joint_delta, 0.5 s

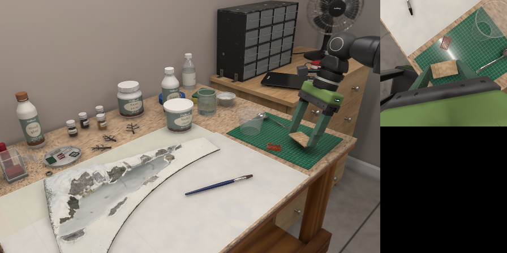R joints -41 8 18 -85 -74, 413 421 41, -13 29 -95, 91 41 0, 74. Torso joints 644. Camera -362 663 482, 88 9 -47, 8 -100 -3

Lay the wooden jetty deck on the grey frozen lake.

R494501499504513494 T513
